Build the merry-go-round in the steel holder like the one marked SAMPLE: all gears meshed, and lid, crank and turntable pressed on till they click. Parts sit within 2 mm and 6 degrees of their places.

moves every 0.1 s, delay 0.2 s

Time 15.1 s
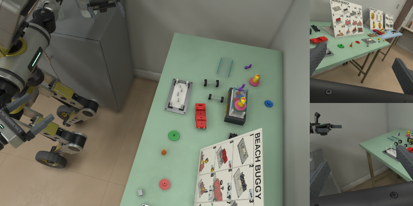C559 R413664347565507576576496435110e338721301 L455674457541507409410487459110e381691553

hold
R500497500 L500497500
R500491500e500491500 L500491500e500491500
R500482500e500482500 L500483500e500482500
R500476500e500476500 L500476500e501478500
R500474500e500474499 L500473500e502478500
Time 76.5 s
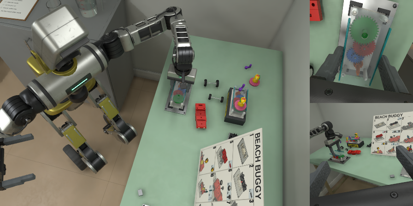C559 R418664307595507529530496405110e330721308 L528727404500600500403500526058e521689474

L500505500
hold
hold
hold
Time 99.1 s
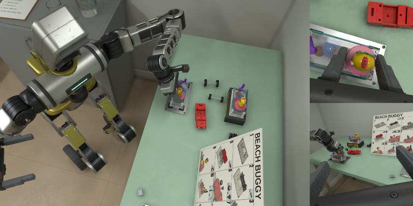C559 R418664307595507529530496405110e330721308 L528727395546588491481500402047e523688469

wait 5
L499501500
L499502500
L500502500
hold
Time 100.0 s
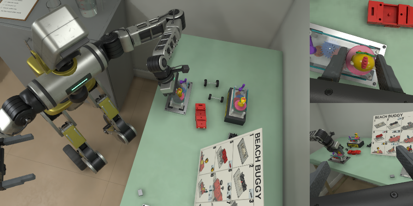C559 R418664307595507529530496405110e330721308 L528728395546588491481500402047e523688469

L501502500
hold
L500502500
L500502500
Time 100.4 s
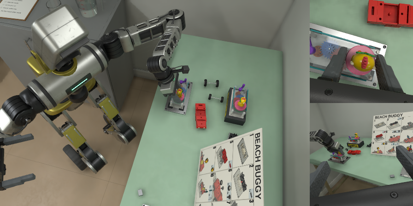C559 R418664307595507529530496405110e330721308 L528729395546588491481500402047e523689469

L500502500
L501503500
hold
hold
hold
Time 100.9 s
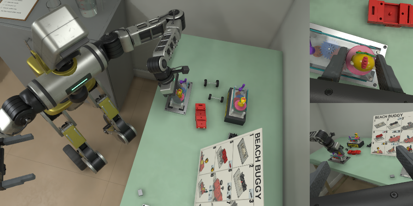C559 R418664307595507529530496405110e330721308 L528729395546588491481500402047e523689469

L500500500
L500499500
L500498500
L500497500
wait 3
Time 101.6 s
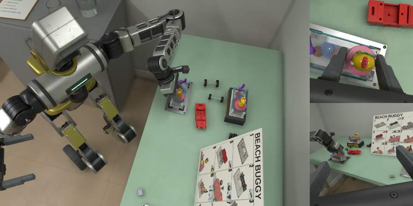C559 R418664307595507529530496405110e330721308 L528729395546588491481500402047e523689469

L500501500
L500502500
L500502500
L500501500500499500514
L500501500500499500507
L500500500500500500500
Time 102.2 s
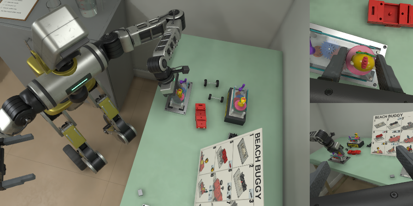C559 R418664307595507529530496405110e330721308 L528729395546588491481500402047e523689469

L500500500
L500499500
L500493500
L500487500
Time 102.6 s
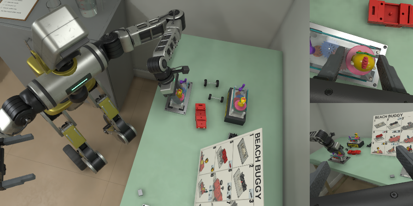C559 R418664307595507529530496405110e330721308 L528729395546588491482500402054e523689469

L500483500
L500481500
L500480500
L500480500
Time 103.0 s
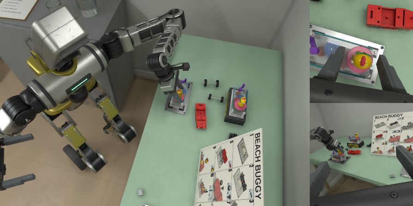C559 R418664307595507529530496405110e330721308 L528724395546588491482500402054e523688468

L500481500
L499480500500500500519e499489498
L496476501
L492473503500500500521
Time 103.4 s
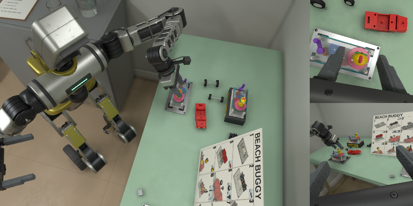C559 R418664307595507529530496405110e330721308 L528715395546588491481500402054e523685467

L484475504e497483496
L479478504e495478497
L481485503e495481498
L487492502e496487499
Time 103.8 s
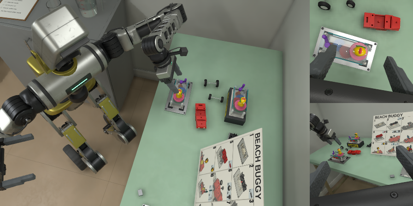C559 R418664307595507529530496405110e330721308 L523704396546588491481499402080e522679466

L493497501e497492500
L496499501e498496500
L499500500e498497500
hold
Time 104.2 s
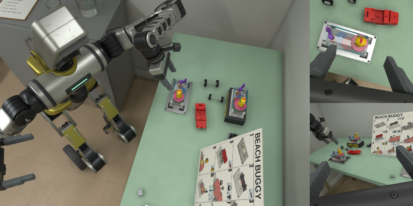C559 R418664307595507530530496405110e330721308 L518701397546588491481499402080e520672465

hold
hold
hold
hold
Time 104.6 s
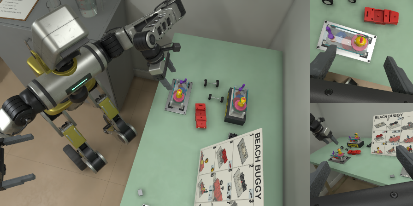C559 R418664307595507529530496405110e330721308 L518701397546588491481500402080e520672466

hold
hold
hold
hold
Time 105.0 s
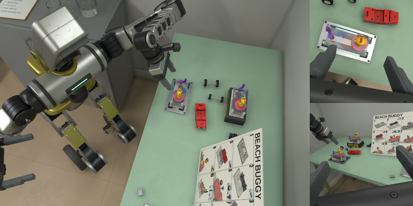C559 R418664307595507529530496405110e330721308 L518701397546588491481500402080e520672466

hold
hold
hold
hold
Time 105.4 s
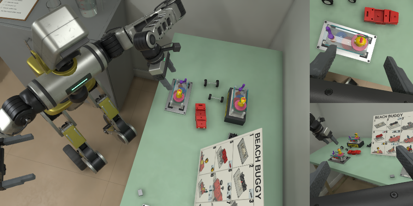C559 R418664307595507529530496405110e330721308 L518701397546588491481500402080e520672466

done
